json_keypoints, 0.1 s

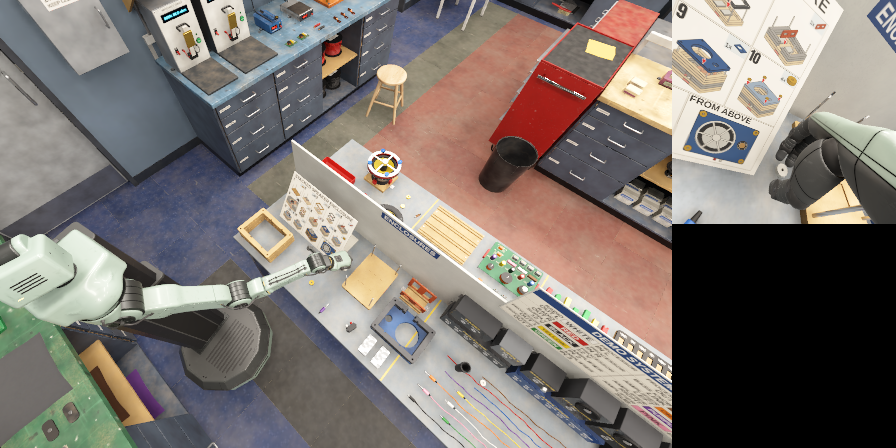R 491 614 904, 1 2 -100, 52 85 2, 31, tips 20 31 149, 30 81 150, 8 81 149, -14 49 80. Base. Camera 725 138 2331, -23 41 -88, 86 52 2
{"arm": {"points": [489.7, 612.2, 1024.4, 478.0, 592.5, 903.9, 504.4, 635.9, 905.0], "thumb": [19.5, 31.1, 148.9], "index": [30.3, 80.6, 149.7], "middle": [8.3, 81.4, 149.4], "ring": [-13.5, 48.7, 79.9]}, "base": [0.0, 0.0, 0.000]}

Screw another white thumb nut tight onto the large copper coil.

{"arm": {"points": [492.1, 613.4, 1023.4, 480.3, 593.7, 902.9, 506.7, 637.1, 903.9], "thumb": [19.5, 31.0, 148.9], "index": [30.3, 80.5, 149.7], "middle": [8.2, 81.3, 149.4]}}
